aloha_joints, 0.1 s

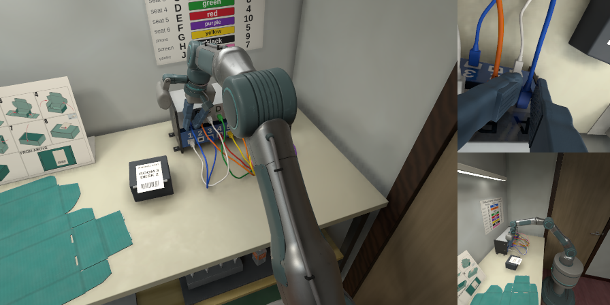R joints -7 40 66 15 67 -6, 713 140 138, 9 25 -96, -14 96 24, 15. Torso joints 35. Base. Camera -94 175 724, 73 -15 -67, -22 -97 -2
[-0.115, 0.697, 1.158, 0.265, 1.174, -0.104, 0.17, 0.035, 0.000, 0.000, 0.000]

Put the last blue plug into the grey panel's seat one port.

[-0.111, 0.673, 1.153, 0.257, 1.199, -0.095, 0.30, 0.035, 0.000, 0.000, 0.000]
